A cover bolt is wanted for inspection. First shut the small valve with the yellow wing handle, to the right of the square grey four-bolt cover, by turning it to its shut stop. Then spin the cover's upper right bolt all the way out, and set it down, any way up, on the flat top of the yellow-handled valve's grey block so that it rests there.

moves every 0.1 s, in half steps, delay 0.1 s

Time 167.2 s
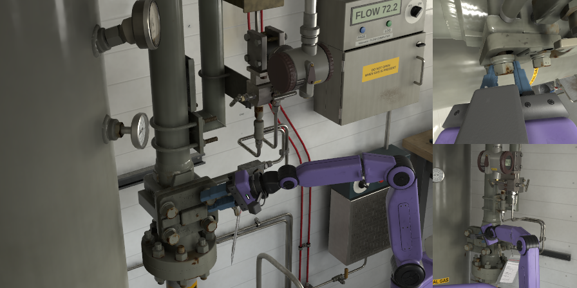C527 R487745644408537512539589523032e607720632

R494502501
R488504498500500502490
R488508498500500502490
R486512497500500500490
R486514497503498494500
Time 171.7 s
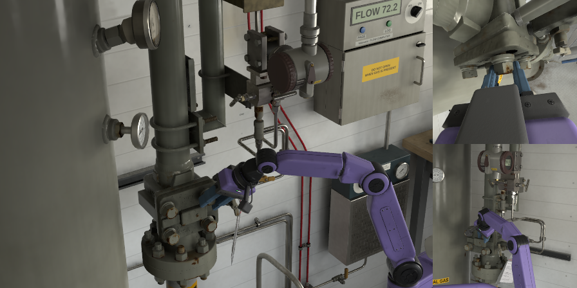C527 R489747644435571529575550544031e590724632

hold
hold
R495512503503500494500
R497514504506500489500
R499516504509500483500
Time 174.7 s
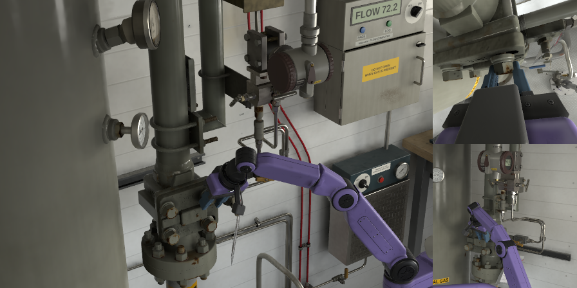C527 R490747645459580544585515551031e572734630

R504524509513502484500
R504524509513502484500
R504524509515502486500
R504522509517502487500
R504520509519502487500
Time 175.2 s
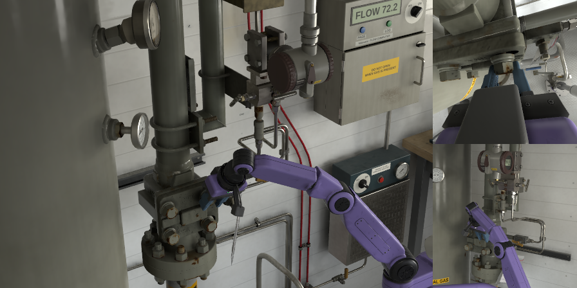C527 R490747645462579548585509551031e569736629

R504518509519502487500
R504514511521502487500
R502512511521502487500
R503510509
hold
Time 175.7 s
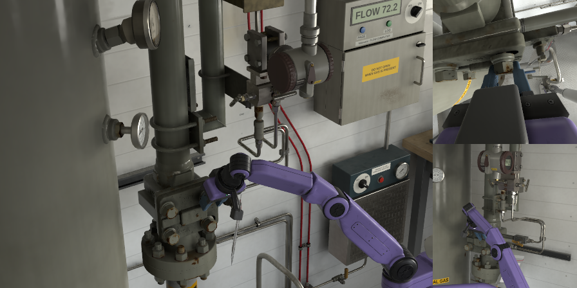C527 R490747646467577554586501551031e565739627

hold
R501508508511500498500
R501506508511500498500
R499504508509500497500
R499502508
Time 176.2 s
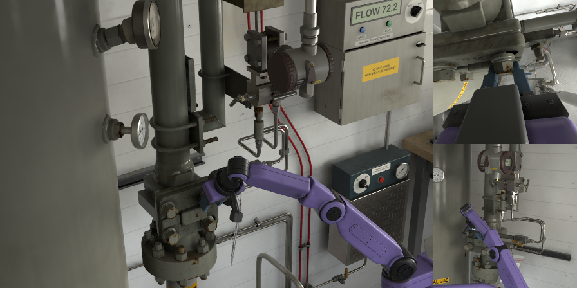C527 R491747646469575558586497551032e564740626

R497502508506500501500
hold
hold
R497500504
R498498502499502504511
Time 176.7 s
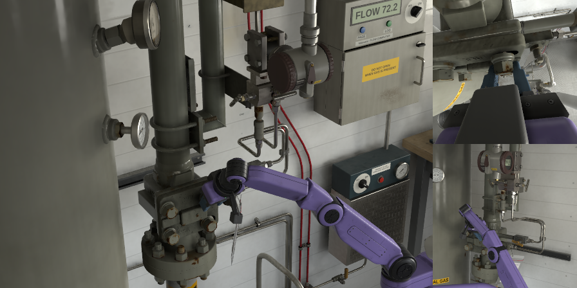C527 R491747646470575560586494551032e563741626

hold
R498498502
hold
hold
hold
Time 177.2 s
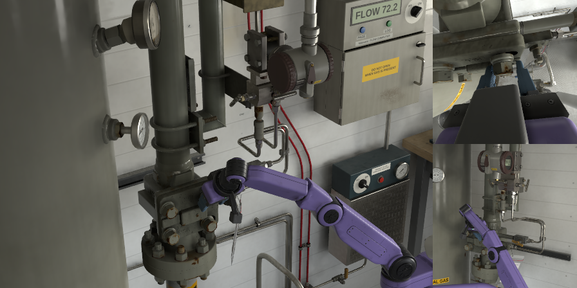C527 R491747646470574559586495551043e563741626

R498500500495500503500
R496498497475498514500
R495496495457498525500
R497494495460498531500
R497496495469498535500
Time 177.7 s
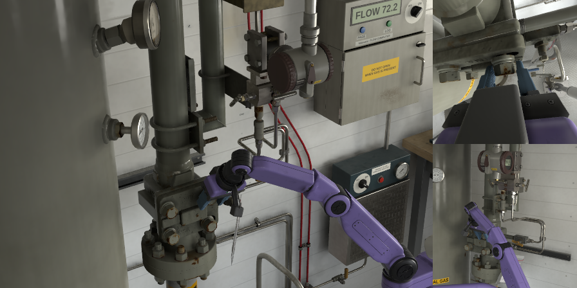C527 R490747645461580546585512551043e569735630

R497498495473498538500
R494498497472498542500
R495498495470498543500
R495498495470496543500e573478501
R494498497474496540500
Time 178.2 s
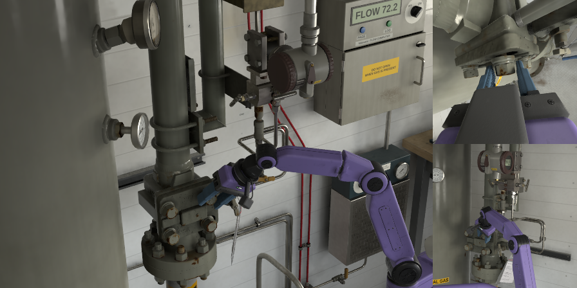C527 R489746644429567521569560540043e597722633

R496496497480498533500
R498498498486500520500
R498500500495500507500
hold
hold
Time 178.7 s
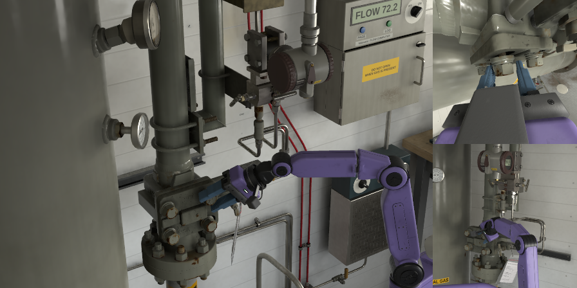C527 R488746644416553512554578532043e603721633

R500500500500500500487
hold
hold
hold
hold
R496502499
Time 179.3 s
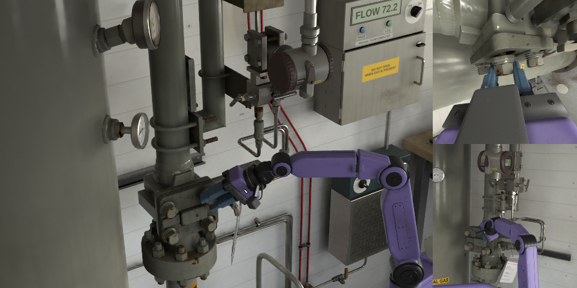C527 R488746644416553511554578532032e603721633

R492506499500500500490
R490510498500500500490
R488512498500500500490
R488516498503498496500
R490516498506498491500
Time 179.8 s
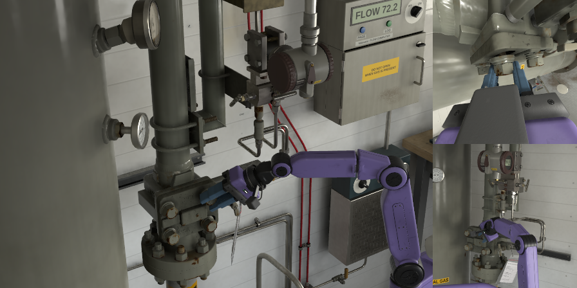C527 R488746644416553512554578532031e603721633

R490518498508498487500
R490518498509500485500
R490520498509500485500
R492520499509500485500
R492522499509500485500
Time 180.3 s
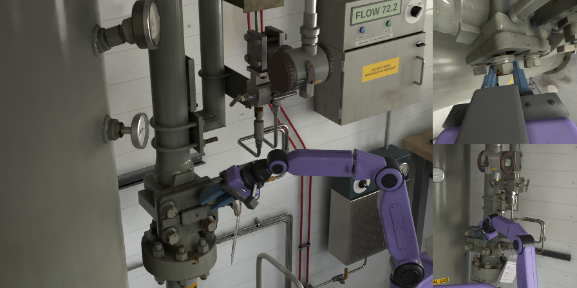C527 R488746644422560515561570536031e599722633

R492522499506500487500
R492524499506498487500
R492524499507498485500
R492526499507500485500
R492526499507500485500
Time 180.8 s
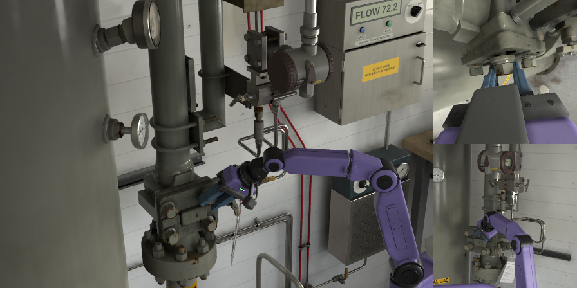C527 R488746644427565519566563540031e596723633

R492526499505500485500
R492526499504500487500
R492526499504500487500
R494526499505500485500
R494526499505500485500
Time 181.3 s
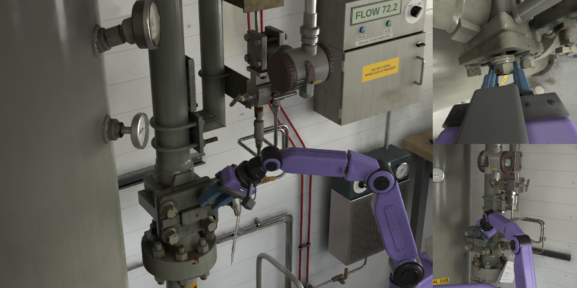C527 R488747644429567521569560541031e594723633

R494526499505500485500
R494526499505500483500
R494526499505500483500
R494526499505498483500
R496526499507498483500
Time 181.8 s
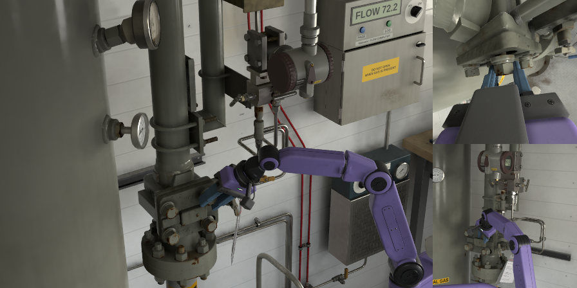C527 R488747644432570522571556543031e592724632

R496526499507500483500
R496526499505500483500
R496528499505500483500
R496528499506500481500
R496528499508500481500
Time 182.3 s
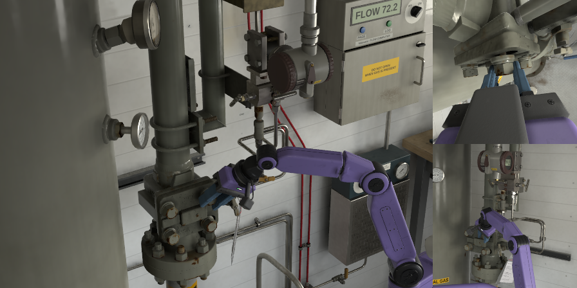C527 R489747644434571524573553544031e591724632

R496528499507500483500
R498528500505500483500
R498528500506498481500
R498526502
R498524502505500483500
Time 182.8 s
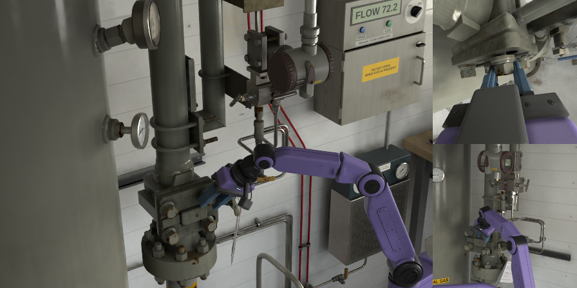C527 R489747644439574526576547546033e588725632

R500522502505500483500
R500520502507500483500
R501516504508500479500
R503510505510500477500
R503508507513500476500
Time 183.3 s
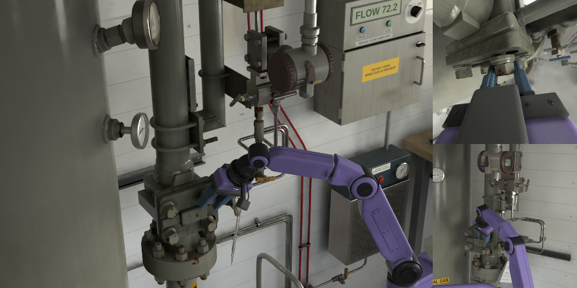C527 R489748644445578529579538547034e583727632

R505506507514500476500
R505504507516500479500
R505506507518502481500
R505506507519502483500
R505506507515502486500
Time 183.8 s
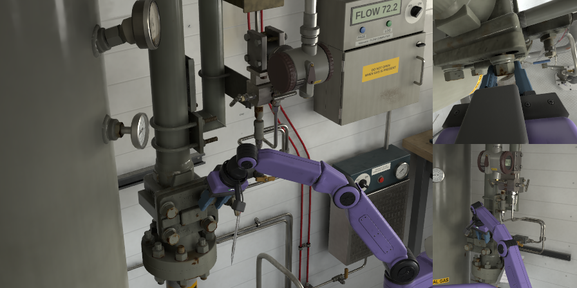C527 R490748645458582539584520550035e573733631

R503506507510502490500
R503504505
hold
hold
R502498502
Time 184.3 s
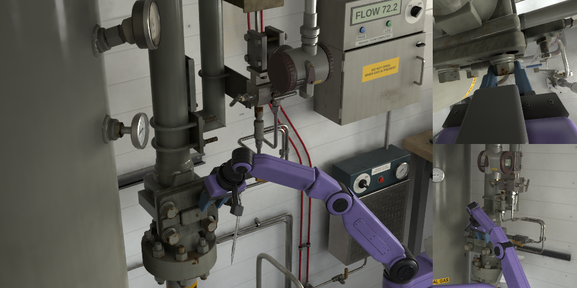C527 R490749645463581545586512550035e569736629

R502492502503500496510
R500492502502500498508
hold
R500492502
hold
hold
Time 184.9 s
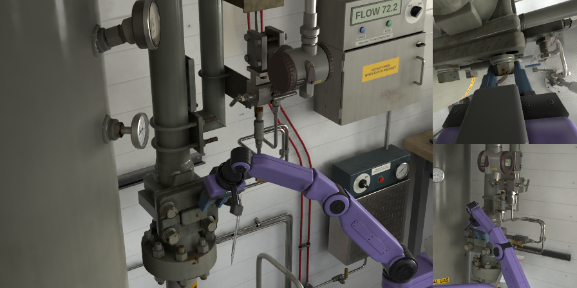C527 R490748645464582545586510550035e567737630

hold
hold
hold
R500498500
R502494500
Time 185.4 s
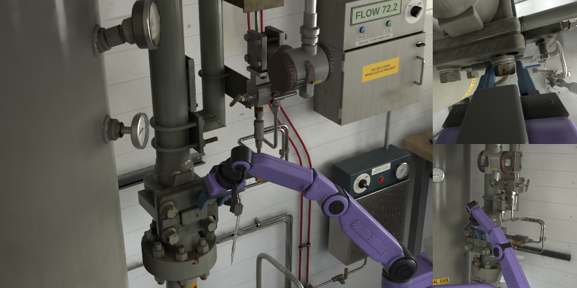C527 R490747645464581545586510550043e567737630

hold
hold
hold
R496500497486498512500
R495500495471496525500
R497498495469498535500
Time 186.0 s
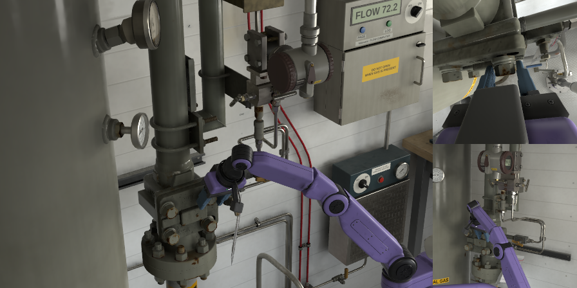C527 R490747645461582542585515550043e569736630

R497496495475500538500
R497496495477500538500
R496498497477500538500
R498498498480500533500
R496498499485500526500
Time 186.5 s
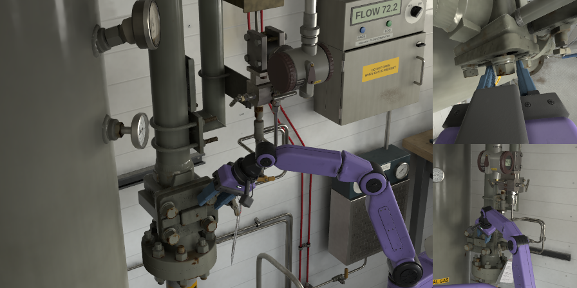C527 R489746644433571522572555542043e592724633

R496500499491500515500
hold
R500500500
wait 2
R500500500500500502500
R498500502499498504487
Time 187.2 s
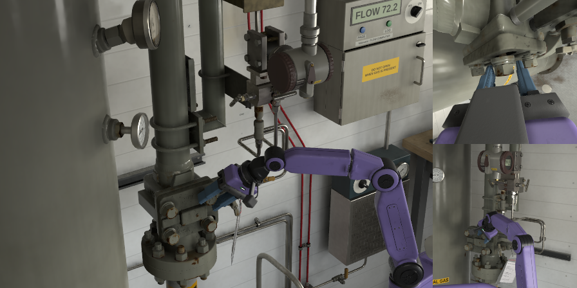C527 R488746644425563517564567538043e598722633

hold
R500500502498500502500
hold
R500498502
R496502501
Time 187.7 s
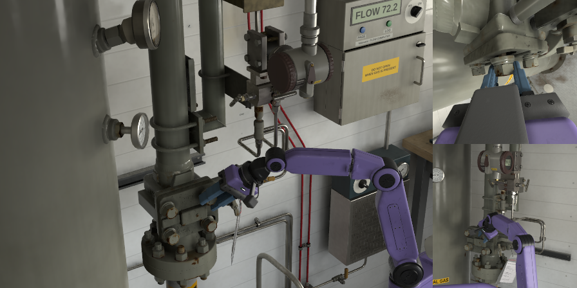C527 R488746644423562515563569537032e598722633

R492508499502500500490
R492510499502500500468
R492514499
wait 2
R492516499
R492516499503500496500
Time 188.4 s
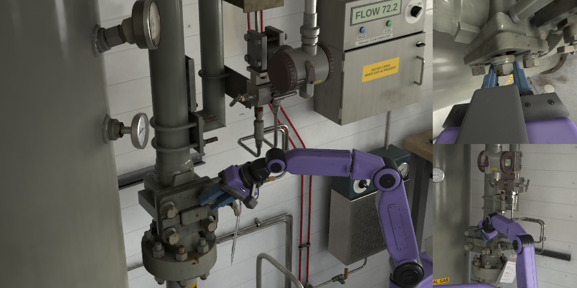C527 R488746644423562515562569537031e598722633

R492518499503500494500
R492520499503500494500
R492520499505500493500
R492522499506500491500
R492522499506500491500
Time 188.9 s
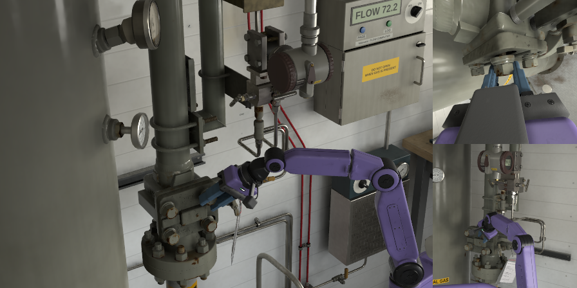C527 R488746644424563516564567538031e597722633

R492524499506500491500
R492524499506500491500
R492524499506500489500
R492526499506500489500
R492526499506500489500
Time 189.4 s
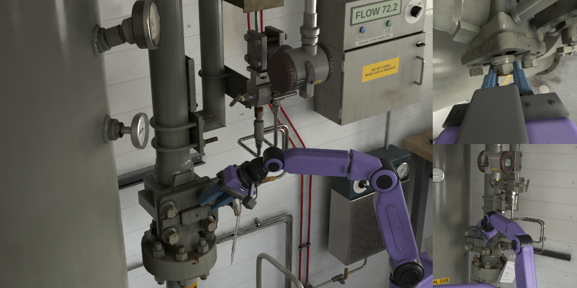C527 R488747644426565518566564539031e597722633

R492526499506500489500
R492526499506500489500
R494526499506500487500
hold
R494526499506500487500
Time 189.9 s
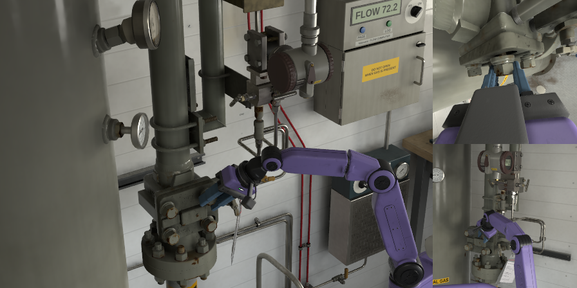C527 R488747644428567519568561541031e595723633

hold
R494526499506500487500
R494526499506500487500
R494526499506500487500
R496526499507500485500
